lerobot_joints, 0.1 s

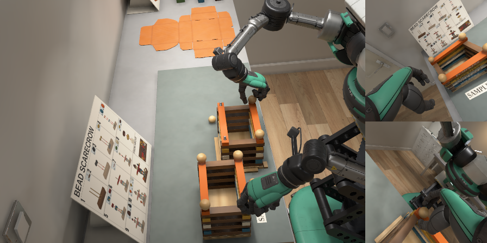R joints 115 19 -101 78 132 -116 -135, 434 -75 1013, -1 0 -100, -95 -30 1, 37, tips 15 21 124, 24 72 125, 7 73 126, -10 40 66, -21 39 59. L joints 141 89 -115 111 83 -71 24, 490 398 1049, 0 -1 -100, -100 1 0, 44, tips 15 -17 125, 24 -76 125, 6 -77 125, -10 -40 66, -22 -39 59. Torso joints 223. Base. Camera 624 979 1886, 4 -74 -67, -100 3 -10
{"right_j1.pos": 114.8, "right_j2.pos": 19.1, "right_j3.pos": -101.4, "right_j4.pos": 78.2, "right_j5.pos": 131.5, "right_j6.pos": -115.7, "right_j7.pos": -135.1, "right_grip.pos": 38, "right_thumb_x.pos": 15.4, "right_thumb_y.pos": 20.7, "right_thumb_z.pos": 124.4, "right_index_x.pos": 24.0, "right_index_y.pos": 72.2, "right_index_z.pos": 125.4, "right_middle_x.pos": 6.7, "right_middle_y.pos": 72.6, "right_middle_z.pos": 125.5, "right_ring_x.pos": -9.8, "right_ring_y.pos": 40.4, "right_ring_z.pos": 66.0, "right_little_x.pos": -21.4, "right_little_y.pos": 39.2, "right_little_z.pos": 59.4, "left_j1.pos": 140.7, "left_j2.pos": 88.8, "left_j3.pos": -114.9, "left_j4.pos": 111.3, "left_j5.pos": 83.4, "left_j6.pos": -71.3, "left_j7.pos": 23.6, "left_grip.pos": 46, "left_thumb_x.pos": 15.1, "left_thumb_y.pos": -17.1, "left_thumb_z.pos": 124.5, "left_index_x.pos": 23.9, "left_index_y.pos": -75.9, "left_index_z.pos": 125.4, "left_middle_x.pos": 6.3, "left_middle_y.pos": -76.6, "left_middle_z.pos": 125.4, "left_ring_x.pos": -9.9, "left_ring_y.pos": -40.4, "left_ring_z.pos": 65.8, "left_little_x.pos": -21.6, "left_little_y.pos": -39.3, "left_little_z.pos": 59.1, "t1.pos": 223.3, "forward.pos": 0.0, "left.pos": 0.0, "turn_left.pos": 0.0}

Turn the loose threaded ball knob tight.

{"right_j1.pos": 114.8, "right_j2.pos": 18.9, "right_j3.pos": -101.5, "right_j4.pos": 78.3, "right_j5.pos": 131.2, "right_j6.pos": -115.9, "right_j7.pos": -135.2, "right_grip.pos": 38, "right_thumb_x.pos": 14.7, "right_thumb_y.pos": 20.3, "right_thumb_z.pos": 124.4, "right_index_x.pos": 24.0, "right_index_y.pos": 71.9, "right_index_z.pos": 125.3, "right_middle_x.pos": 6.9, "right_middle_y.pos": 73.1, "right_middle_z.pos": 125.5, "right_ring_x.pos": -9.8, "right_ring_y.pos": 40.4, "right_ring_z.pos": 66.1, "right_little_x.pos": -21.2, "right_little_y.pos": 39.2, "right_little_z.pos": 58.7, "left_j1.pos": 140.7, "left_j2.pos": 88.8, "left_j3.pos": -115.0, "left_j4.pos": 111.3, "left_j5.pos": 83.4, "left_j6.pos": -71.3, "left_j7.pos": 23.6, "left_grip.pos": 46, "left_thumb_x.pos": 15.2, "left_thumb_y.pos": -16.5, "left_thumb_z.pos": 124.4, "left_index_x.pos": 23.9, "left_index_y.pos": -76.0, "left_index_z.pos": 125.3, "left_middle_x.pos": 6.3, "left_middle_y.pos": -76.7, "left_middle_z.pos": 125.3, "left_ring_x.pos": -9.9, "left_ring_y.pos": -40.2, "left_ring_z.pos": 65.5, "left_little_x.pos": -21.3, "left_little_y.pos": -39.1, "left_little_z.pos": 58.8, "t1.pos": 223.3, "forward.pos": 0.0, "left.pos": 0.0, "turn_left.pos": 0.0}
